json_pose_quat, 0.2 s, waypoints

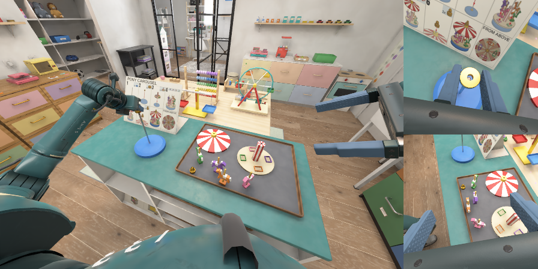R 364 -178 399, 35 73 -58, 94 -29 20, 110. L 579 402 248, 72 7 -69, 10 -100 0, 29. Base. Camera 112 16 558, 74 14 -66, 19 -98 0
{"right": {"position": [0.364, -0.178, 0.399], "rotation": [0.193, -0.690, -0.563, -0.413], "gripper": 0.110}, "left": {"position": [0.579, 0.402, 0.248], "rotation": [0.019, -0.919, -0.044, -0.392], "gripper": 0.029}, "base": [0.000, 0.000, 0.000]}

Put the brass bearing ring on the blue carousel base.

{"left": {"position": [0.579, 0.402, 0.244], "gripper": 0.017}}
